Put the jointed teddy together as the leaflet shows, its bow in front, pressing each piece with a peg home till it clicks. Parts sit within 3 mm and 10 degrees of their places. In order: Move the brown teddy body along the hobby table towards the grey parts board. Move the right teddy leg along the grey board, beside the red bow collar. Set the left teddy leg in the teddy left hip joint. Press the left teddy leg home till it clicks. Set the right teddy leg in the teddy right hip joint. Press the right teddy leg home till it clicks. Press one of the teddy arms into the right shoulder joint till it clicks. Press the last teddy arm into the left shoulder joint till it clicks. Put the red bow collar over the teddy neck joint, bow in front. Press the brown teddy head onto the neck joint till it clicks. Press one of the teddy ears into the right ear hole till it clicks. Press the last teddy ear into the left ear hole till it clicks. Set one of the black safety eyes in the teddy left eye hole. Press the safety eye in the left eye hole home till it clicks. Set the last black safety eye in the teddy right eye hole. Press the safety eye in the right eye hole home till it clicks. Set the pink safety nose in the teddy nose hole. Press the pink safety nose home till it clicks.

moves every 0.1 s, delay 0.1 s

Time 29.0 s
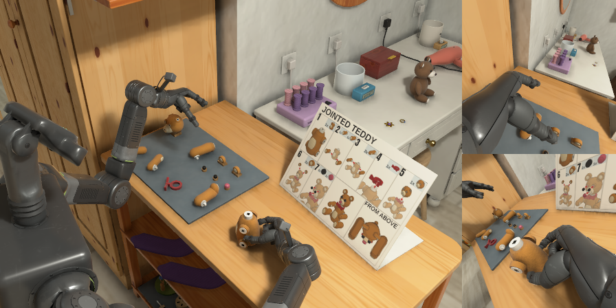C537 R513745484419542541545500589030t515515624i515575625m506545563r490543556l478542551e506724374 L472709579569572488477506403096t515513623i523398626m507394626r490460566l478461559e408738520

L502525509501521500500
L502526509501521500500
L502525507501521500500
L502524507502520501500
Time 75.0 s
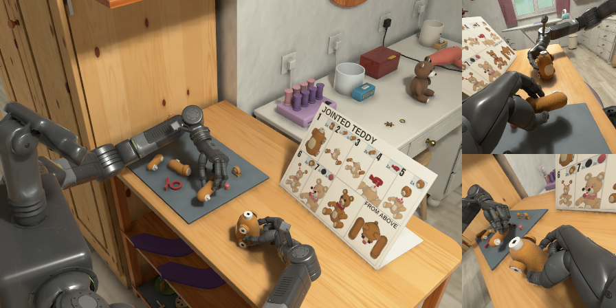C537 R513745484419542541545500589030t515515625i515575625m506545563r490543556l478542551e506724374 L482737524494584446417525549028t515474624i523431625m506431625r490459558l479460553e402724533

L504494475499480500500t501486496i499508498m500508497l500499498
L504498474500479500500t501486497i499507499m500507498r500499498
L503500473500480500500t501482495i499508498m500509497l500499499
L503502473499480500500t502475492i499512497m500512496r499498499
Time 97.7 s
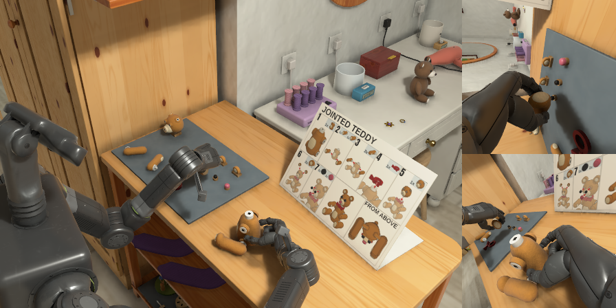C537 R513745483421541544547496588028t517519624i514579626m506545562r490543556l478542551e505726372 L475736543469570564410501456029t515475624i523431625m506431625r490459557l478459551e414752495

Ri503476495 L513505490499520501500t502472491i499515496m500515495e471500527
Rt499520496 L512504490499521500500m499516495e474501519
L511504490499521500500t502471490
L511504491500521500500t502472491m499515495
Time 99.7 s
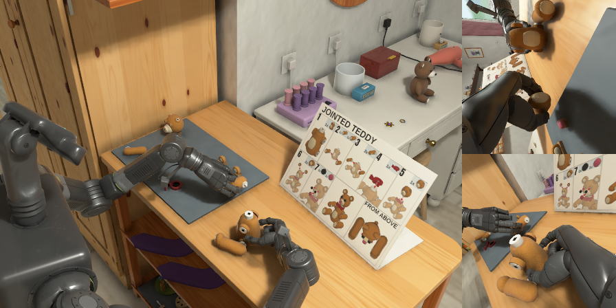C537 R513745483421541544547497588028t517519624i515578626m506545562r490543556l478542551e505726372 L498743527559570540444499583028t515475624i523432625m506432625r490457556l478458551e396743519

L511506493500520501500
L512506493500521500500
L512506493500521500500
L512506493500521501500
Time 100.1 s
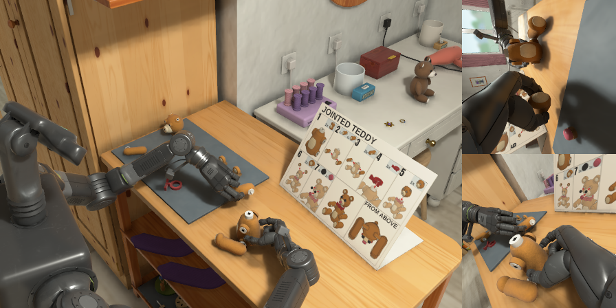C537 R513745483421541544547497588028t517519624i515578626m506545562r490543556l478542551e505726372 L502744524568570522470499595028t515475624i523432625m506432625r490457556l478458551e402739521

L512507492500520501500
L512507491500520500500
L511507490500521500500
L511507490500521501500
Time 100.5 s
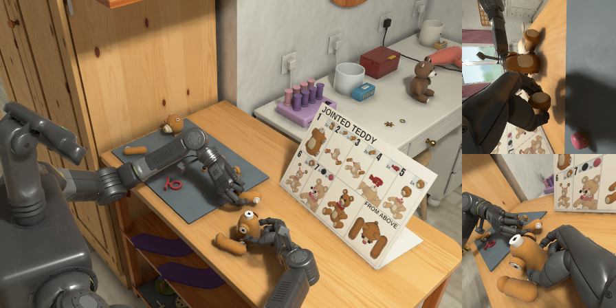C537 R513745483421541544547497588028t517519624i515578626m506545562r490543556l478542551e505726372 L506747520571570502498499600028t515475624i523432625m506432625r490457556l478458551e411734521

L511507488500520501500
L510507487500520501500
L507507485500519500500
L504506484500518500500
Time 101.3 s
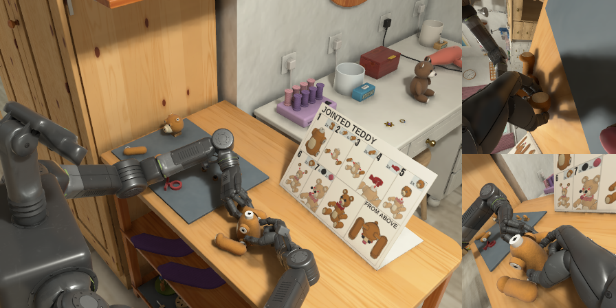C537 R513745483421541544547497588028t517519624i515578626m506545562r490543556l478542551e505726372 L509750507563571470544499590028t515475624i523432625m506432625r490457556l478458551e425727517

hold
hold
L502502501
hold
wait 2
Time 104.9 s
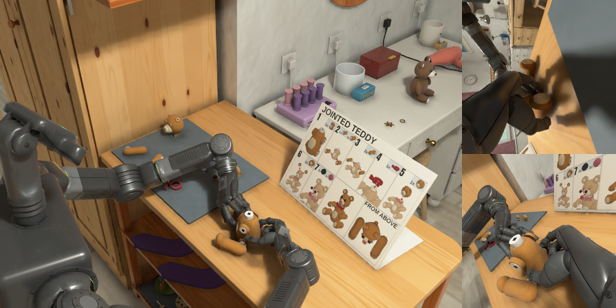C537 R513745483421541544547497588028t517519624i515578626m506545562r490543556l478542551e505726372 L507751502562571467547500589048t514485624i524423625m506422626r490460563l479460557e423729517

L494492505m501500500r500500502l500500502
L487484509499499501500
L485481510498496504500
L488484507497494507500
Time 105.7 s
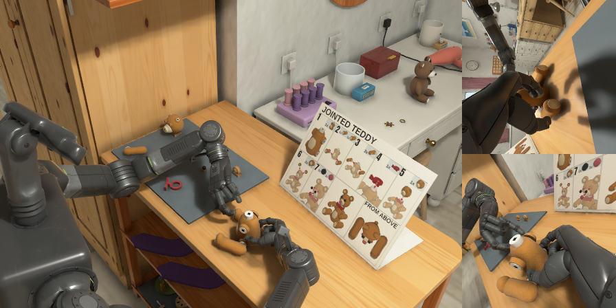C537 R513745483421541544547497588028t517519624i515578626m506545562r490543556l478542551e505726372 L500741507555579472532512594047t515484624i524423625m507422626r490459566l478461560e420728521

L509495504495486514500
L511496504495486514500
L512498503495487514500
L512499503495487513500
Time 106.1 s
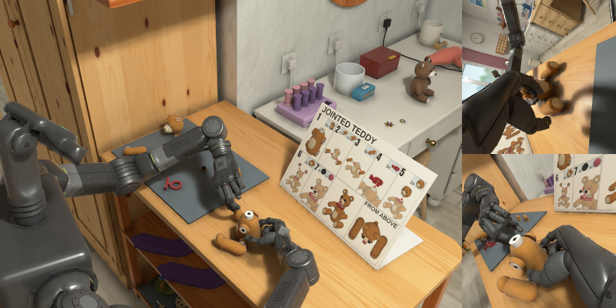C537 R513745483421541544547497588028t517519624i515578626m506545562r490543556l478542551e505726372 L502738508544586475510523597047t515484624i524423625m507422626r490459566l478461560e423725521

L512500503495487513500
L512501504495486514500
L512503504494486514500
L512503504494486514500
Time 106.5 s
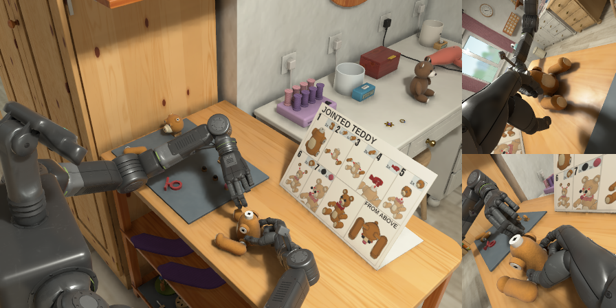C537 R513745483421541544547497588028t517519624i515578626m506545562r490543556l478542551e505726372 L505738510531592476487530595047t515484624i524423625m507422626r490459566l478461560e426722520

L512504504495487513500
L512505504495487513500
L512506504495486514500
L512506504495486514500
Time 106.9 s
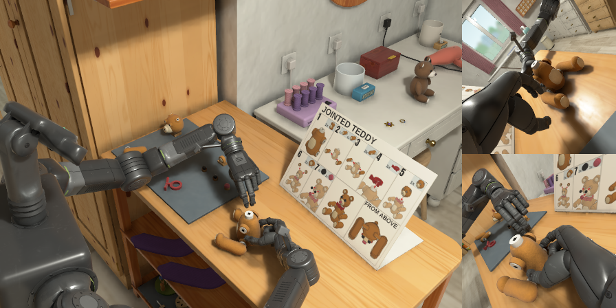C537 R513745483421541544547497588028t517519624i515578626m506545562r490543556l478542551e505726372 L509740511519594473464532587047t515484624i524423625m507422626r490459566l478461560e429719519

L511507504495487513500
L511508504495487513500
L510509504495486514500
L510508503495487514500
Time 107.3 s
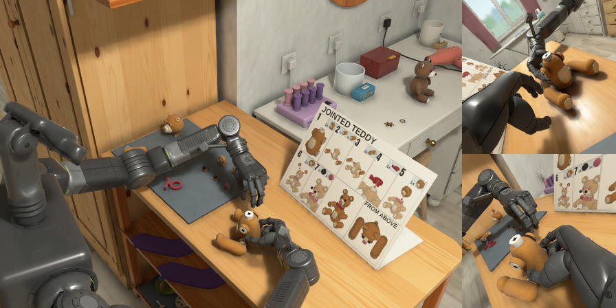C537 R513745483421541544547497588028t517519624i515578626m506545562r490543556l478542551e505726372 L512742512506595468442529576047t515484624i524423625m507422626r490459566l478461560e433716517

L509509503495487514500
L509511502495487513500
L508511502495486513500
L507511501495486513500
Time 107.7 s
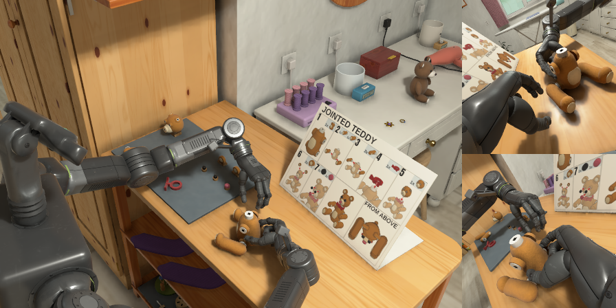C537 R513745483421541544547497588028t517519624i515578626m506545562r490543556l478542551e505726372 L514745513494592461425521562047t515484624i524423625m507422626r490459566l478461560e435715516

L505511500495487514500
L504512498495488513500
L501514495497491509500
L499516492498494506500
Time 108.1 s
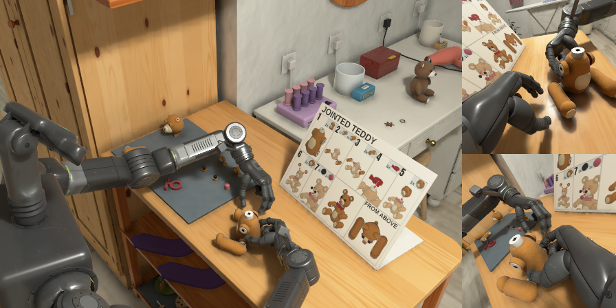C537 R513745483421541544547497588028t517519624i515578626m506545562r490543556l478542551e505726372 L514749512486587453412510546047t515484624i524423625m507422626r490459566l478461560e435716515

L498512494499497503500
L501506497
hold
hold
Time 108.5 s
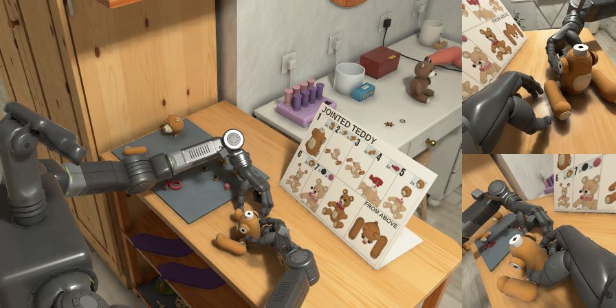C537 R513745483421541544547497588028t517519624i515578626m506545562r490543556l478542551e505726372 L513752510484586452410507543047t515484624i524423625m507422626r490459566l478461560e433720515

L504503500t499501500
L505503501499501500500
R503504500 L505503500
R503506501 L503503498
R503508502 L501503496
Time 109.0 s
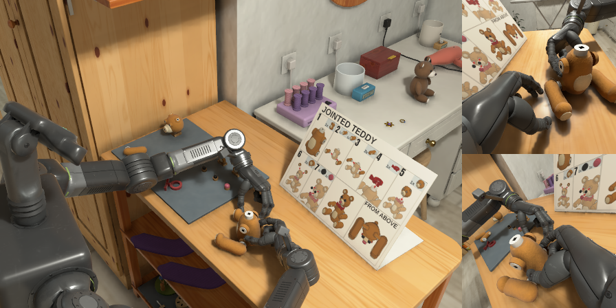C537 R513745483421541544547497588028t518519624i515578626m506545562r490543556l478542551e505726372 L513752509484586451410508543048t516485624i524423625m507422626r490459566l478461560e434719514

R504510503 L500503496t499499500
R504511504t497525494 L500503495
R504510504t496527494i502475494 L499503493500501500500
R504510504 L499503492i502500501
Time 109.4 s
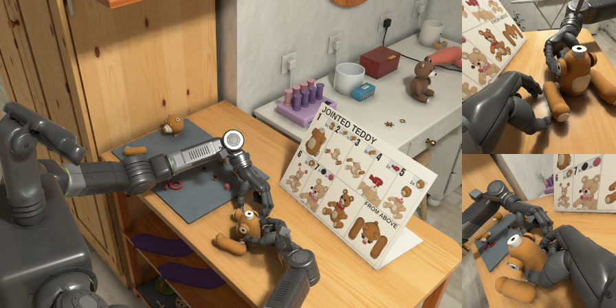C537 R514746484420541544547496588030t520515624i516574625m506545562r490543556l478542551e505726374 L513751508485586451410508542048t514484624i521422625m507422626r490459566l478461560e432721515

R504510504t497528494i502474493 L499503490
R504510504t497528495i502476494 L498503489t501500500
R504510505t497528495i502479494 L497504488i505501500
R504510505t496529495 L497504487i506501500
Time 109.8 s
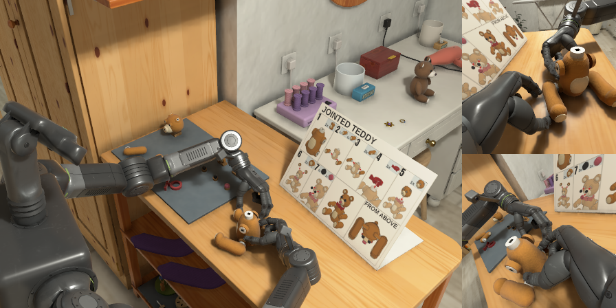C537 R514746485420541544547496588033t522509625i517568625m506545562r490543556l478542551e505726375 L512751507486587452409508541048t515484624i519421625m506422626r490459566l478461560e430723515

R505509505i501485495 L497503486
R505509505t495539492i501480493 L497503485t500499500i506499500
R506509505t496548489i503475490 L497503485t501494499i505501500m500504499l501500499
R506508506t497556485i504472486 L496503484t501489499i504504500m500506498r500500497l501500497
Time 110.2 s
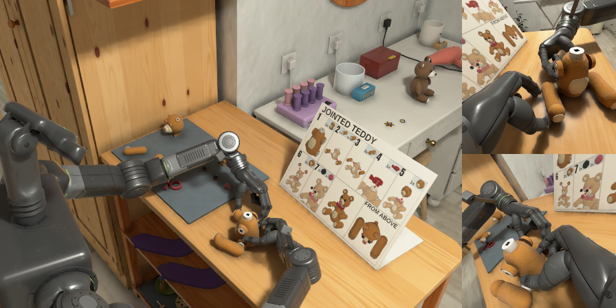C537 R514746486419541543546497589035t524503624i517562623m506545562r490543556l478542551e505726376 L511751506487587452409508540049t514484624i518419625m506421626r490459566l478461560e428725515

R502501500500500500500t496558484i502471485 L503502501500500500500t502486498i505507500m500508498
L504502502t502486498r500500497
Rt496557484i502470484 Li504508500r500500497l501500498
R503504502501501500500t499553484i505466482 Li502507500l501500498
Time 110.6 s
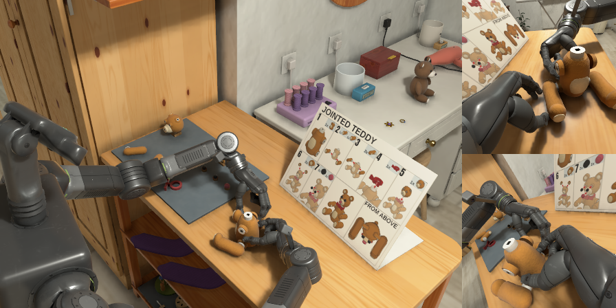C537 R514746485419541542545497589034t522506624i516565624m506545563r490543556l478542551e505726376 L511751507488587452408508538031t515471622i521423625m506429624r490459562l479461557e428725516

Lt501499500r500500497l500500498
Lr500500497l500500498
Rt498547489i503472488m500500499r500501499l500500499 L502503500t499516502i502498500m500493501r500500503l500500502
R503503501t497539493i502480492r500501498l500501498 L505503505t499515502
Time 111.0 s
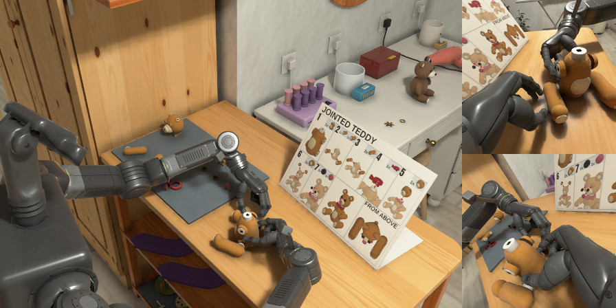C537 R514746485419540542545497589034t522506624i517565624m506545562r490543556l478542551e505726376 L512751507488587452408508539028t516469622i522425625m506429624r490460559l479461554e428725516

R502502500t496530496i500487496m500501498 L509504511i503497500m500494501
R501501497t495520498i498494498 L511504516i502497501m500498501r500500502l500500502
R500501496t495514499i499496499m501500500 L511503515i500499500r500500502l500500502
R501502497t496511499i500496499m500499502r500500501l500499501 L507502509r500500502
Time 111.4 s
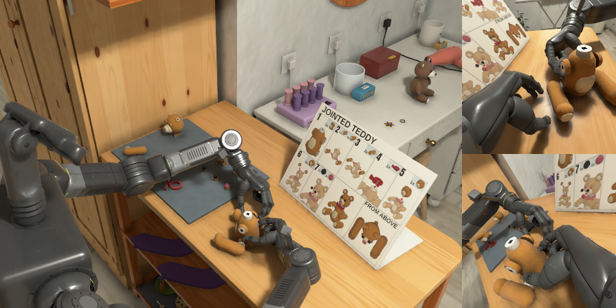C537 R513746484419540543546497589032t520511624i515572625m506546561r490544554l478543549e505726374 L514752511487587452409508540047t515484624i525421626m506422625r490460564l479461558e433719515

Rt497512499i501489498r500499502l501499502 Lr500500502l500500502
Rt499517498i503481496m500499503
Rt500525496i504471492
Rt500529494i504469489m500500501 L503502501
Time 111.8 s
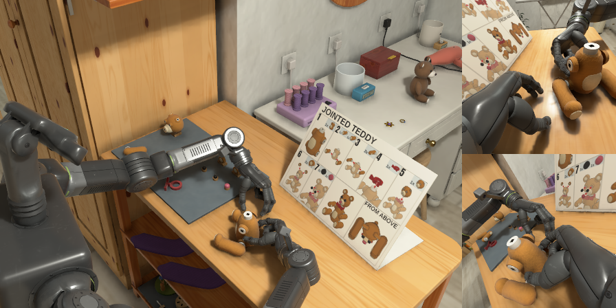C537 R513746484419540543546497589031t519513624i515573625m507545563r490543556l478542551e505726374 L514752513487587452409508540047t515484624i524422625m506422625r490460566l478461560e434718515

Rt501528495i504470490m500500499 L505493506
Rt500526496i503476493 L507481513
Rt500524496i504478494 L505467519502496502500
Rt500523496i502479494r499500499 L500462523504491504500
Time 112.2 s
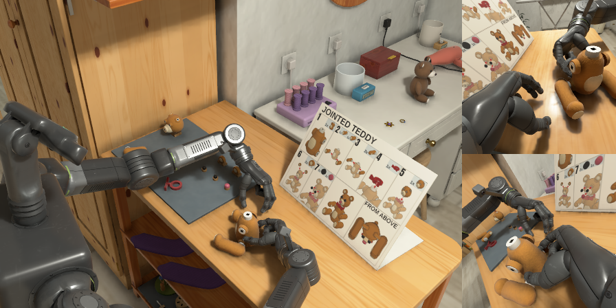C537 R513746484419540543546497589031t520513625i515572625m507545563r490543556l478542551e505726374 L515746516487587452409508540047t515484624i524422625m506422625r490460566l478461560e435712516

Rt499521497i502480495 L492462524507487506500
Ri502481495 L485467522508484507500
Rt499520497 L481472519508483508500
Ri503482495 L479476518508482508500
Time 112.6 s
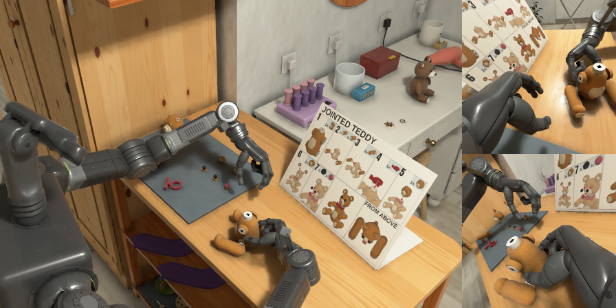C537 R513746484419540543546497589031t519513625i515572625m507545563r489543556l478542551e505726374 L511731525488590458402497522047t515484624i524422625m506422625r490460566l478461560e428712524

Ri502482496 L480479517508482508500
L479482517509483508500
Rt500522496i503476493 L479484516509483508500
Rt500521497i503478494 L479485516508483508500
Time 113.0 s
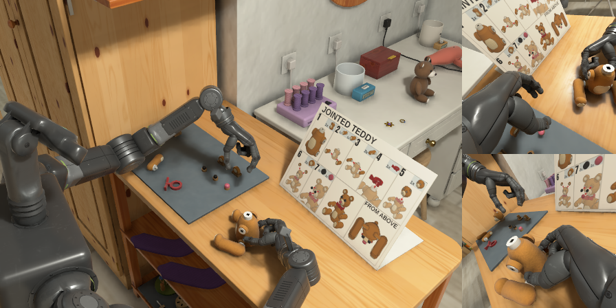C537 R513746484419540543546497589031t519513625i515573625m507545563r489543556l478542551e505726374 L501723532488594467401486496047t515484624i524422625m506422625r490460566l478461560e420711530

Ri503480495 L479487516508482508500
L479488516508483508500
L479490515508483508500
Ri503478494 L479491515508483508500e477492514
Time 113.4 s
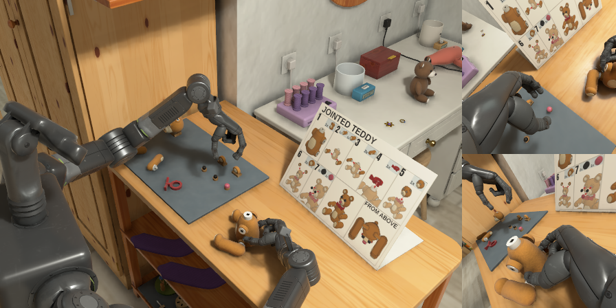C537 R513746484419540543546497589031t520513625i515572625m507545563r489543556l478542551e505726374 L492717539485595474407478470047t515484624i524422625m506422625r490460566l478461560e415708534

L479492515509482508500e474487516
L479493515509483508500e471482518
L479494515509483508500e470480517
L478496516508483508500e470478516
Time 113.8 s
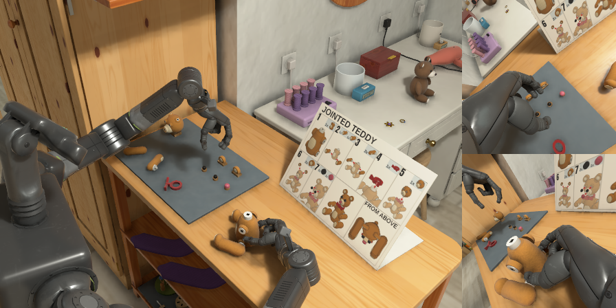C537 R513746484419540543546497589031t520513625i515572625m507545563r489543556l478542551e505726374 L482714545481596482420474446047t515484624i524422625m506422625r490460566l478461560e408701539

L478497516508482508500e471477514
L478498516508482508500e471477513
L478499516509483508500e472478511
Rt501522497 L478500516509483508500e473479509
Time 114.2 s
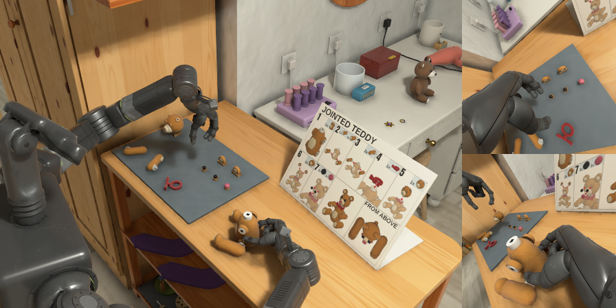C537 R513746484419540543546497589031t520513625i515572625m507545563r489543556l478542551e505726374 L472712552474596488439474425047t515484624i524422625m506422625r490460566l478461560e402691543

L477501516508483508500e473480508
L477502517508483508500e473481507
L476504518508483508500e474483506
L476505518509482508500e477484504
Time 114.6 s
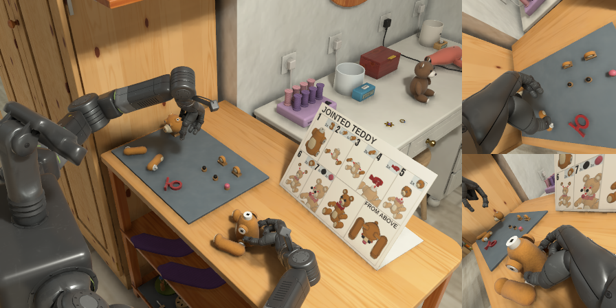C537 R513746484419540543546497589031t520513625i515572625m507545563r489543556l478542551e505726373 L462712559467594492462479410047t515484624i524422625m506422625r490460566l478461560e397683545

L474507519509482508500e476488504
L474508519509482507500e475487504
L473511520508483508500e475485503
L472512521508483508500e476484502
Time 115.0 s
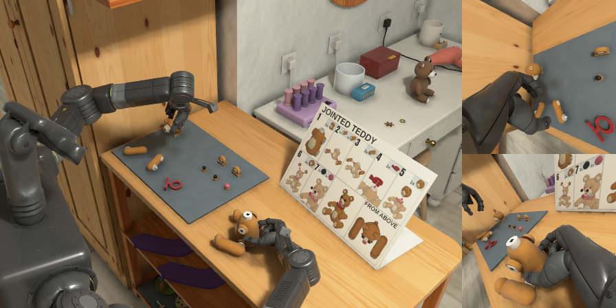C537 R513746484419540543546497589031t520513625i515572625m507545563r489543556l478542551e505727373 L450715566459591494488488402047t515484624i524422625m506422625r490460566l478461560e392677545

Ri503477493 L469516523508483508500e474490502
L465522525508484507500e472498503
L463526526506489505500e468502504
Rt500525496i503475492 L462532526503494503500e461507504
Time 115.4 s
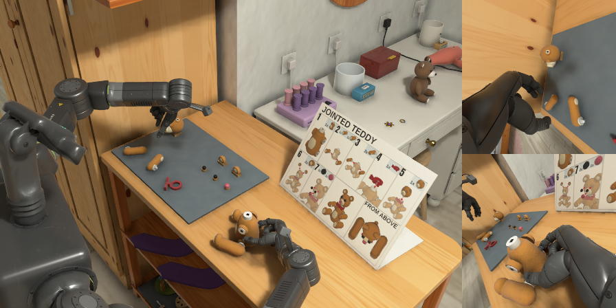C537 R513746484419540543546497589031t520512625i515572625m507545563r489543556l478542551e505726374 L436721576452587493511498401047t515484624i524422625m506422625r490460566l478461560e387674546

Rt500526495i504473491 L464538524e458512503
Rt500527495 L467539520e459513501
Ri504476493 L474538514
L483534507501500500500
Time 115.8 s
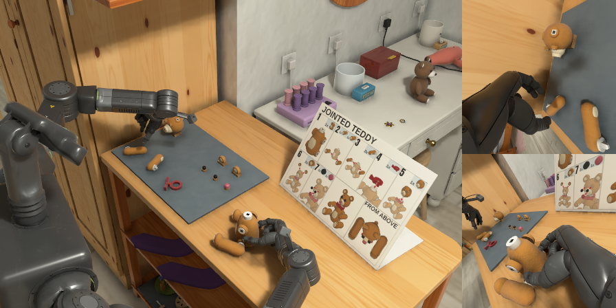C537 R513746484419540543546497589031t520512625i515571625m507545563r489543556l478542551e504726374 L421736585450587492514500401047t515484624i524422625m506422625r490460566l478461560e376679547

Ri503475492 L493523502
hold
hold
Ri503476493
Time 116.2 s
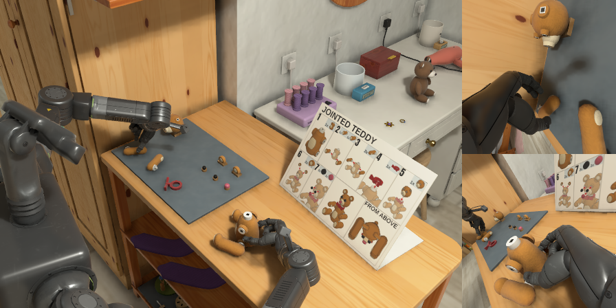C537 R513746484419540543546497589031t520512625i515571625m507545563r489543556l478542551e504726374 L418743586450587493514501401047t515484624i524422625m506422625r490460566l478461560e374681547

hold
Rt500526495i504477493
Rt500525496i504477494
hold
hold
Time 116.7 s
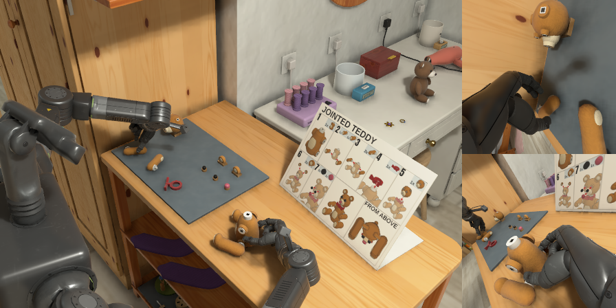C537 R513746484419540543546497589031t520512625i515572625m507545563r489543556l478542551e505726374 L418743586451587493514501401047t515484624i524422625m506422625r490460566l478461560e374681547

L498507499
Rt500523497i503478494 L495513498
Ri503479494 L494516498
Rt499522497 L497514499
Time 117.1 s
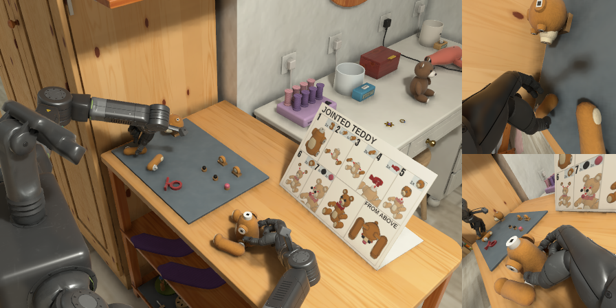C537 R513746484419540543546497589031t520512625i515572625m507545563r489543556l478542551e504726374 L416747586451587493514501401047t515484624i524422625m506422625r490460566l478461560e373682547

hold
Rt500523496i503477493 L501503499
Rt500524496i503475492
hold
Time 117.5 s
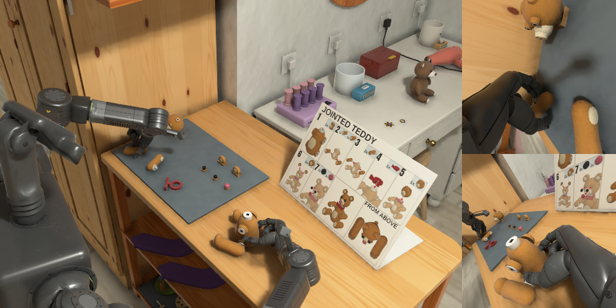C537 R513746484419540543546497589031t520512625i515572625m507545563r489543556l478542551e505726374 L415749585451587493514501401047t515484624i524422625m506422625r490460566l478461560e373683547

Ri503477493 L502501500
Lt500495500i500505500m500506500
Lt500489500i500511500m500511500
Rt500525496i503476493 Lt500489500i500512500m500512500
Ri503475492 Lt500490500i500510500m500505500
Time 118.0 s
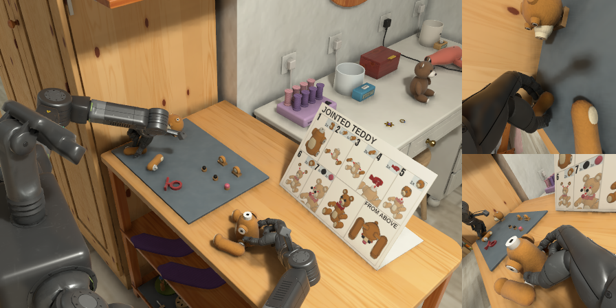C537 R513746484419540543546497589031t520512625i516572625m507545563r489543556l478542551e505726374 L416749585451587493514501401029t515476624i524431625m506432626r490460566l478461560e373683547

Lt500498500i500505500m500505500
Lt500495498i499503499m500504498
Lt502478493i498510497m500513495r500500498l500500498
Rt500526495 Lt504463484i497517493m499518491r500500497l501500497
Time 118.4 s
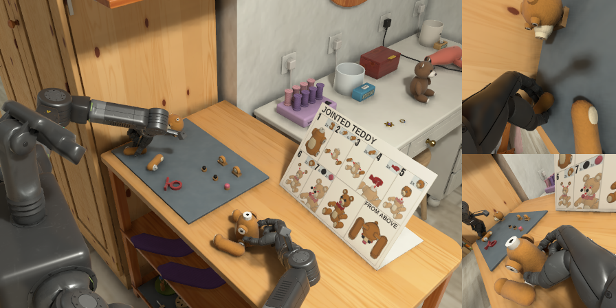C537 R513746484419540543546497589031t520512625i516572625m507545563r489543556l478542551e505726374 L416749585451587493514501401024t515473624i523435625m506435625r490460566l478461559e373683547

L502496499499501500500t505462482i498518493m499518491
L502486499499504500500t504462483i498520493m499520491r500500497l501499497
Rt501526495i502475492 L504478497500508500500t504464484m499519492r500500497
L506477495501513500500t504466486i498518494m499518493l500500498
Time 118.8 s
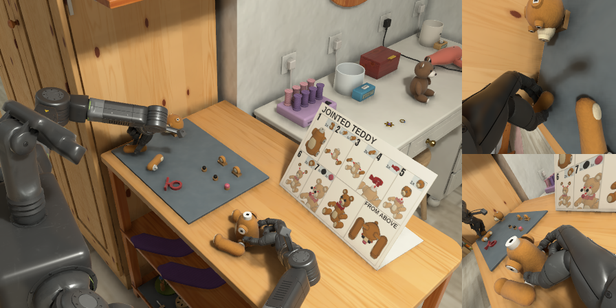C537 R513746484419540543546497589031t520512625i516572625m507545563r489543556l478542551e505726374 L416744585450587495509500400022t515472624i524435625m507435625r490460562l479460556e371681546

Ri503476493 L509478492500517500500t503471489i498515495m498515494r500500497l500500498
Rt500525496i503477493 L512479490500520501500t502476491i498512496m499513495l500500498
Rt500523496i503478494 L514479489500520501500t502480494i498510497m499511496r500499497l500499498
L516481488500520500500t502483495i498508498m500509497l500499498
